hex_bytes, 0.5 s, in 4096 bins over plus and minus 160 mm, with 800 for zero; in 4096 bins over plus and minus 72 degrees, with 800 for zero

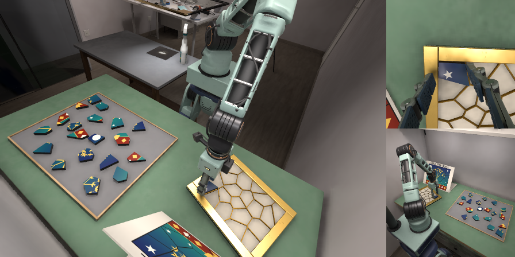R 109 570 303, 0 100 0, 56 1 83, 59. Base. Camera 628, 8 71 70, 99 -11 0

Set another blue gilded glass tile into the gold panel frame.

B396CC7777FE80C46C799800800800
